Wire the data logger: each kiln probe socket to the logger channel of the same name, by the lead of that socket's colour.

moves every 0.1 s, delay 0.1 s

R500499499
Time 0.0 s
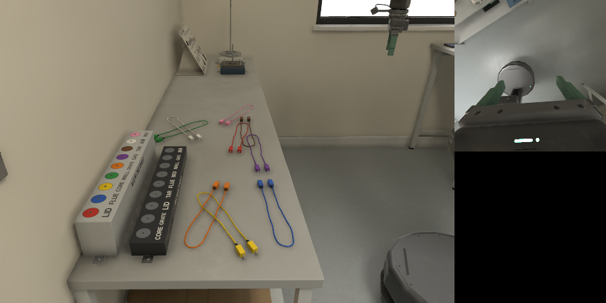C528 R664574597500600500536500593110e712482524

B502500501
B508501503
B517501507
B526502511
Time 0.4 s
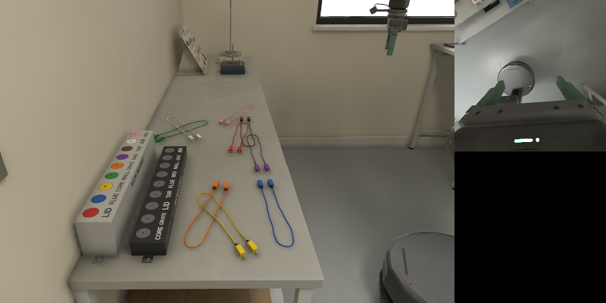C528 R662574597500600500535500594110e710482524

B534503514
B541504517
B548505520
B554506522
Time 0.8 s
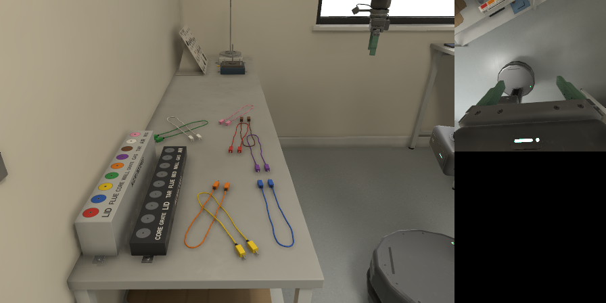C528 R643574597500600500531500595110e696482527

B559506524
B563506527
B566507528
R500500499 B569507529
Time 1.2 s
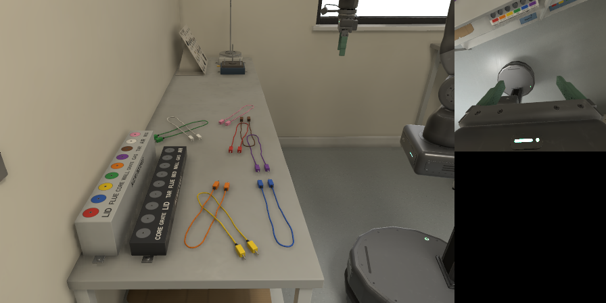C528 R610574595500600500523500597110e670482529

B571508529
B571508530
B570507529
B568507529
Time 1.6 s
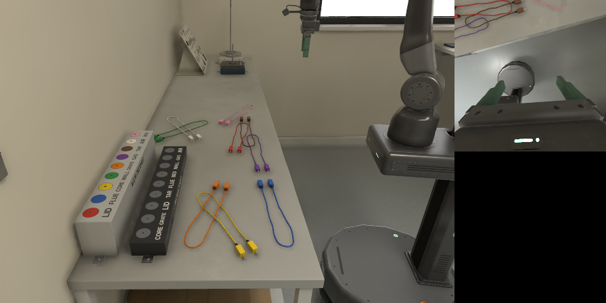C528 R572574590500600500515500599110e638482530

B565507527
B561506526
B557506524
B551505522
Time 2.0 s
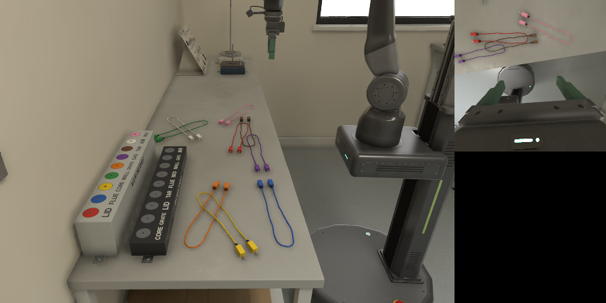C528 R538574583500600500507500600110e608482528

B545504519
B538503516
B530503512
B522502509
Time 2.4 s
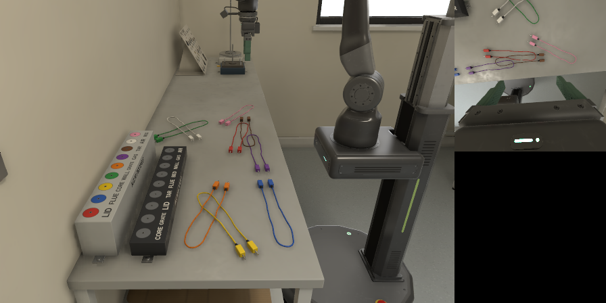C528 R516574577500600500501500600110e587482525

B514501506
hold
hold
hold
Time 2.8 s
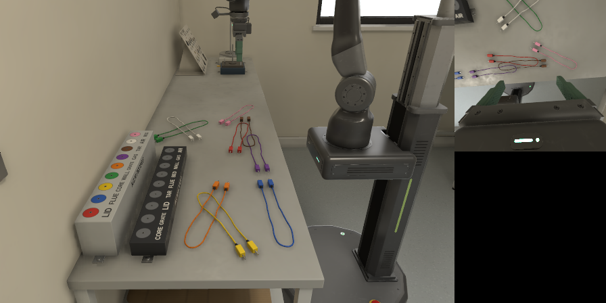C528 R510574575500600500500500600110e580482524

hold
hold
hold
hold
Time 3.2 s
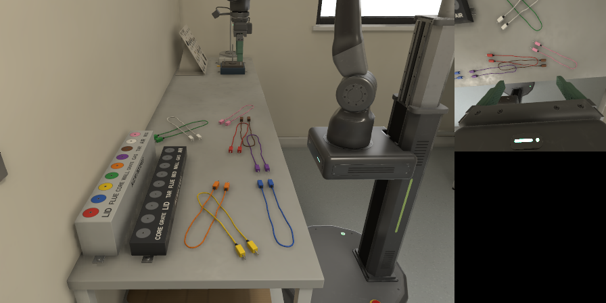C528 R510574575500600500500500600110e580482524

R501499492500500500460
R500499482500500500460
R500500468500500500460
R500500457500500500460
R500499450500500500460
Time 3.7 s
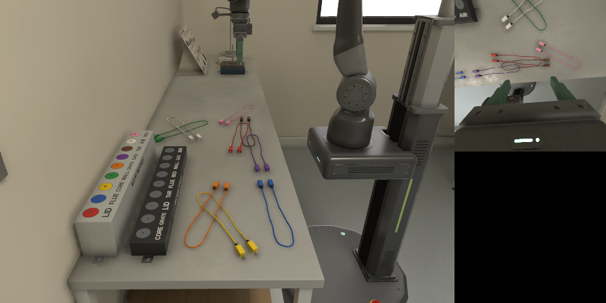C528 R510574567500600500500500600074e583481521

R499499448500500500467
R499499447
R500499447
R500500447
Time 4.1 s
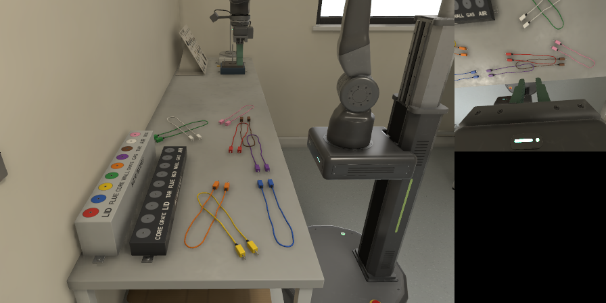C528 R509574545500600501500499600022e589480515

R499500447
R499500447
R499499448
R499499448
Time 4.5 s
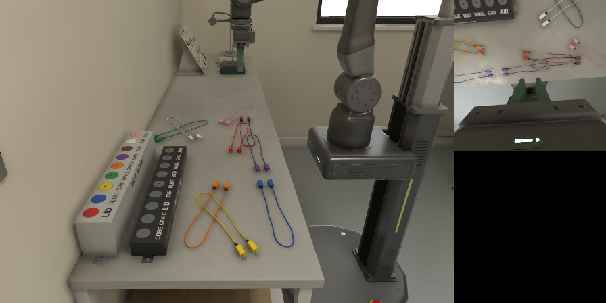C528 R509574523501600501500499600022e593479512

R499500447
R499500447
R499499447
R498499447
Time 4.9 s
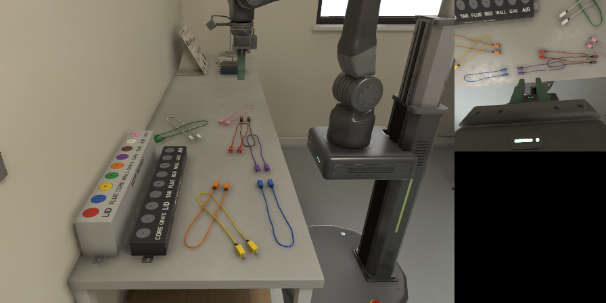C528 R509574500500600501500499600022e593480509

R498500448
R499500450
R499500454
R499500464
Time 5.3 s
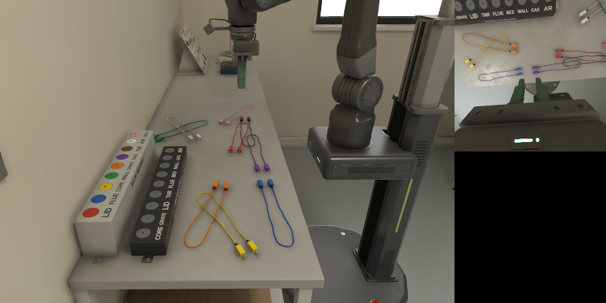C528 R508574478500600501500499600022e589480504

R499500477
R500499490
hold
hold
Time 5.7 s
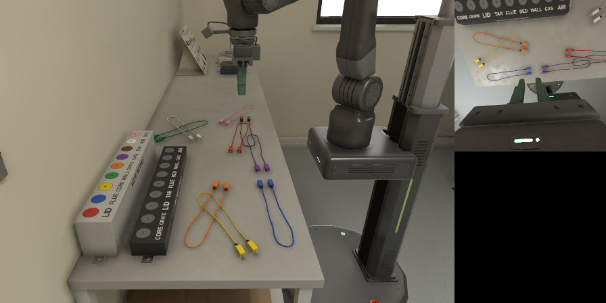C528 R508574466501600501500499600022e586481501

hold
hold
R500500500500500501500
hold
hold
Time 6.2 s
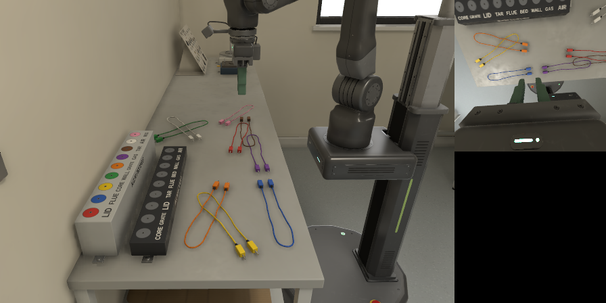C528 R507574466500600500500500600022e586481501

R501499501
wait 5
R501499502
hold
hold
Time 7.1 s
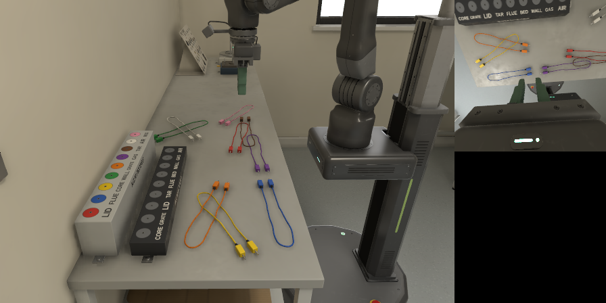C528 R508574466500600500500500600022e587481501

hold
R501500500
R501503500
R500507501e499508500
R500513501e500515500
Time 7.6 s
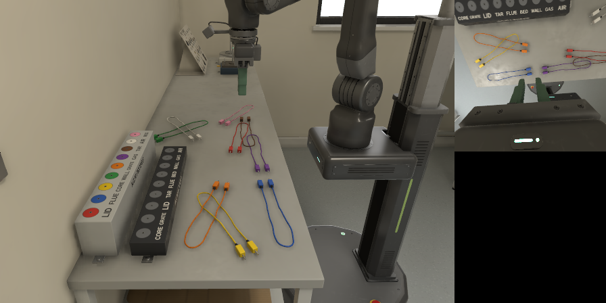C528 R508575466500600500500500600022e587481501

R501518501e500520500
R501521500e500521500
R501526500e498522499
R501525501e498521499
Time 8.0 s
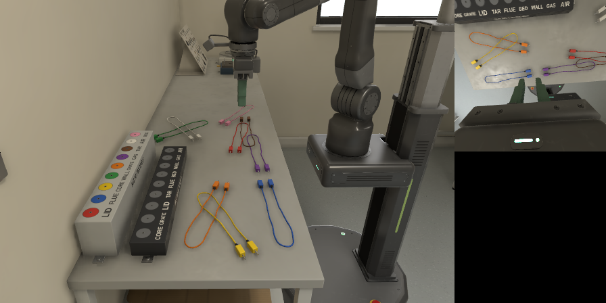C528 R508583466500600500500500600022e586489501

R500522501e499520499
R500518501e500520500
R500519501e500520500
R501518501e500520500
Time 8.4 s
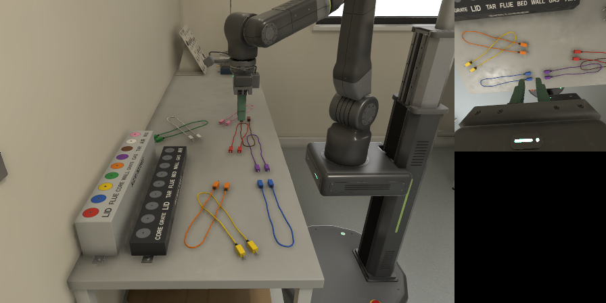C528 R508593467500600500500500600022e586498501

R501519500e500520500
R501519500e500520500
R500520500e499520500
R500519501e500520500
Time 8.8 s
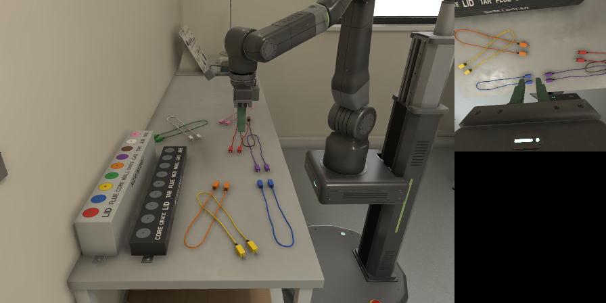C528 R508602466500600500500500600022e586506501

R500519501e500520500
R501519501e500520500
R501520500e500520500
R501519500e500520500
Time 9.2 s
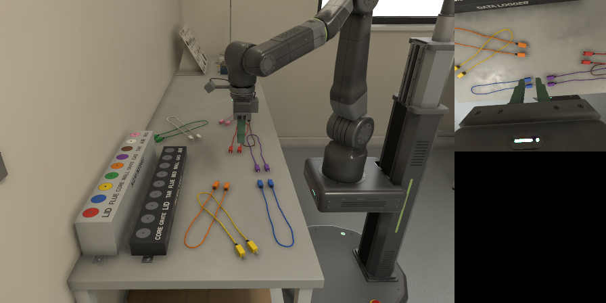C528 R508611467500600500500500600022e586515501

R500519501e500520500
R500519501e500520500
R501519501e500520500
R501518500e500520500
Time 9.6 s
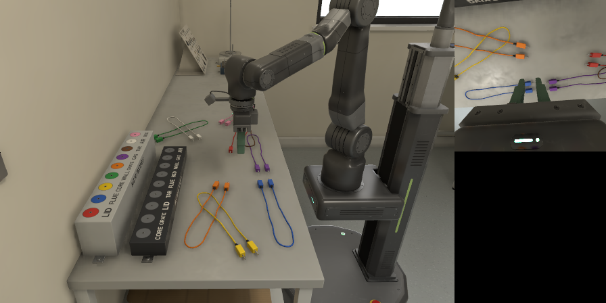C528 R508619467500600500500500600022e586523501

R500515500e501520501
R500510501e502517501
R501505501
hold
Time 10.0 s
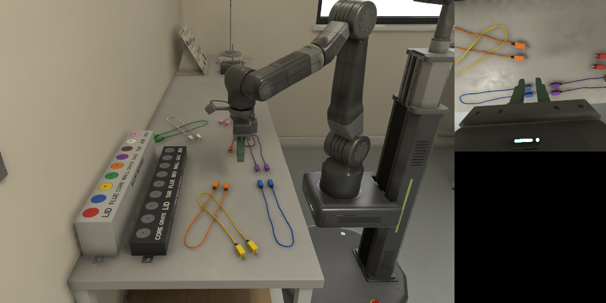C528 R508625467500600500500500600022e587532501

hold
hold
hold
R499500499501497499500
R497499498502494497500
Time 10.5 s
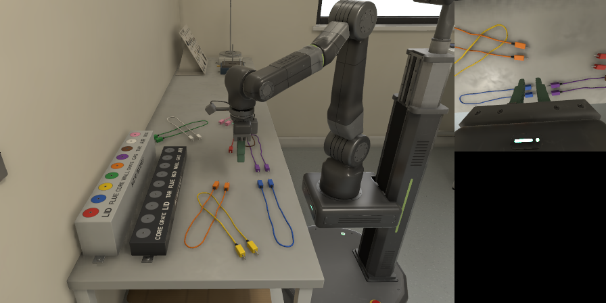C528 R508625467500600500500500600022e587532501

R494499495503491495500
R493499493504488494500
R492499492505486493500
R491499492506485492500
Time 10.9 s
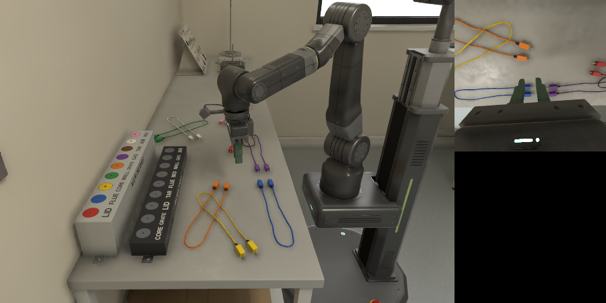C528 R505625464506600505487496599022e581534497

R490499492506484492500
R490499492506484493500
R491499492506484493500
R491500492506484492500
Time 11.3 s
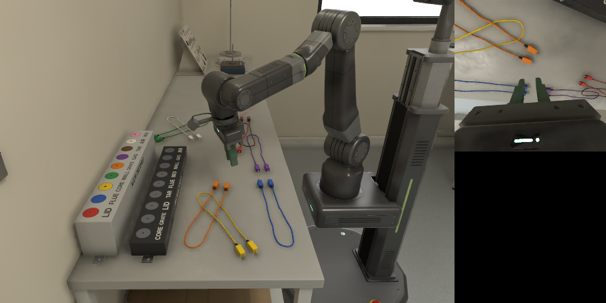C528 R501624461515598516463490592022e572538489

R490500492505485492500
R490499492505485492500
R490498493506484493500
R490499493506484493500
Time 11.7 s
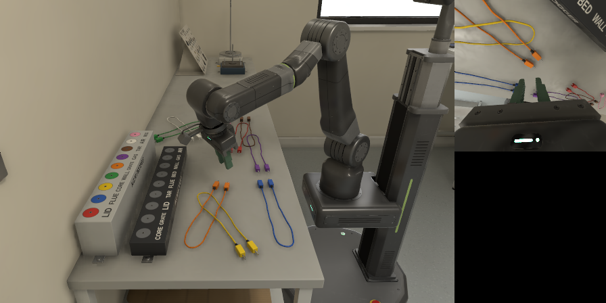C528 R497624457521594528442489580022e563543481

R490499493506485492500
R491500493506485492500
R492503494505484493500
R492506495505484493500
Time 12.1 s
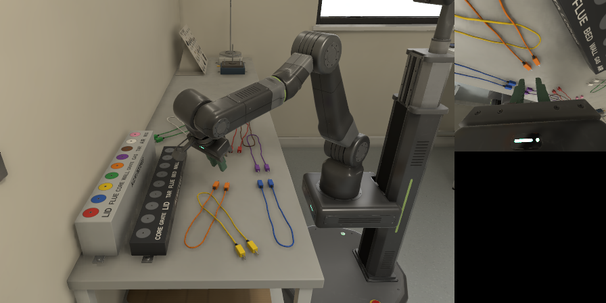C528 R492624453524588542423490563022e556550473

R493508496506485492500
R493511496506485492500
R493512496505485493500
R493512496504487494500
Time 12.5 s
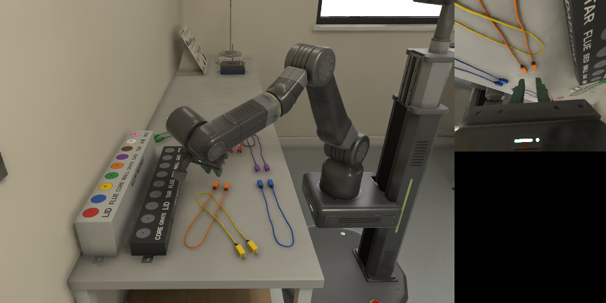C528 R488628451522581554410496543022e551556466

R494510497503491496500
R495508497502495498500
R498504498
R500501500500499500500
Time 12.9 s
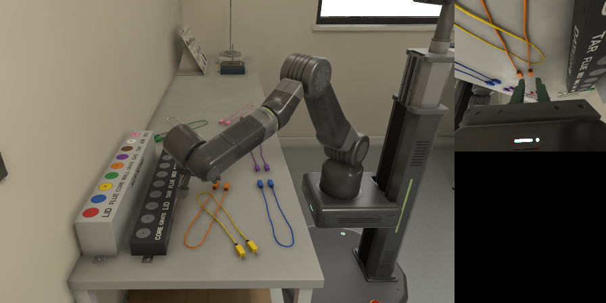C528 R485632449519577561404500530022e548561461

hold
hold
hold
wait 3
R504504508502500500500
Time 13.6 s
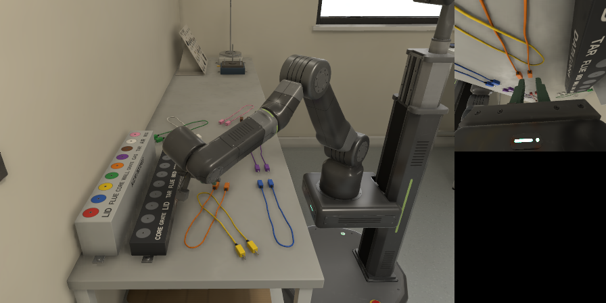C528 R485633449519577562404500529022e548562461

R506508517503501499500
R508513526505501499500
R509516530506501499500
R508517523504501499500
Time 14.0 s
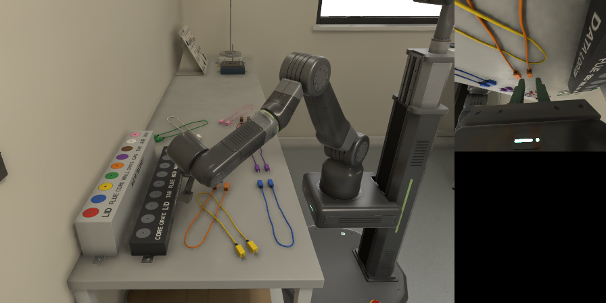C528 R488637457520573566404500530022e548560463

R505515512
R502512505501500500500
R501508502
hold
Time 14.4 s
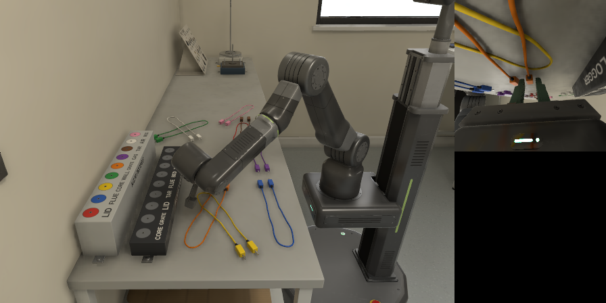C528 R489644462521570568405500530022e547560463

R501500500
hold
hold
R501499501500500500478
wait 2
